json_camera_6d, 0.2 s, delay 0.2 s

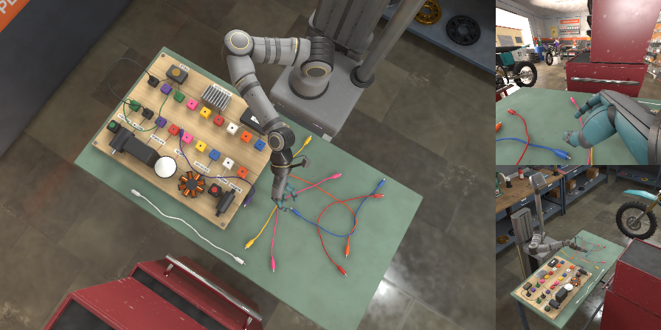R 134 123 1066, 53 62 57, -66 73 -18, 16, tips 13 19 105, 13 60 105, 5 36 62. Base. Camera 1159, 0 -24 -97
{"arm": {"position": [0.134, 0.123, 1.066], "rotation": [0.534, 0.281, -0.798, -0.658, 0.730, -0.183], "gripper": 0.016, "thumb": [0.013, 0.019, 0.105], "index": [0.013, 0.060, 0.105], "middle": [0.005, 0.036, 0.062]}, "base": [0.000, 0.000, 0.000]}

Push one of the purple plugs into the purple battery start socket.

{"arm": {"position": [0.129, 0.116, 1.055], "rotation": [0.535, 0.281, -0.797, -0.658, 0.730, -0.185], "gripper": 0.017, "thumb": [0.013, 0.019, 0.104], "index": [0.013, 0.060, 0.105], "middle": [0.005, 0.036, 0.062]}, "base": [0.000, 0.000, 0.000]}
